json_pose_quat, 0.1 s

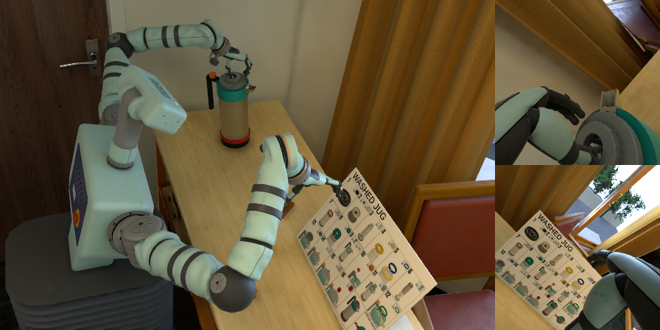R 490 -287 397, 0 0 -100, 100 0 0, 81, tips 12 -32 89, 18 110 90, 3 110 91. L 551 421 291, 12 10 -99, -99 1 -12, 42, tips 13 -9 105, 20 -64 105, 6 -63 105. Base. Camera 14 -1063 1290, 28 69 -67, 95 -31 7
{"right": {"position": [0.490, -0.287, 0.397], "rotation": [0.000, 0.707, 0.708, 0.000], "gripper": 0.081, "thumb": [0.012, -0.032, 0.089], "index": [0.018, 0.110, 0.090], "middle": [0.003, 0.110, 0.091]}, "left": {"position": [0.551, 0.421, 0.291], "rotation": [0.078, -0.704, 0.706, -0.009], "gripper": 0.042, "thumb": [0.013, -0.009, 0.105], "index": [0.020, -0.064, 0.105], "middle": [0.006, -0.063, 0.105]}, "base": [0.000, 0.000, 0.000]}

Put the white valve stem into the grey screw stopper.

{"right": {"index": [0.018, 0.110, 0.089]}, "left": {"position": [0.550, 0.421, 0.292], "rotation": [0.077, -0.704, 0.706, -0.009], "gripper": 0.041, "thumb": [0.013, -0.011, 0.105], "middle": [0.006, -0.064, 0.105]}}
